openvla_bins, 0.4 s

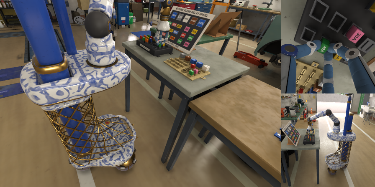R 143 -365 978, -7 77 63, 84 -29 45, 6, tips 0 -23 145, 5 3 146, -5 3 146. Base. Camera 1254, 7 -77 -63

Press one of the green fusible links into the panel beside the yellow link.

129 123 124 128 128 128 29 128 119 134 137 134 140 119 133 140 128 128 128
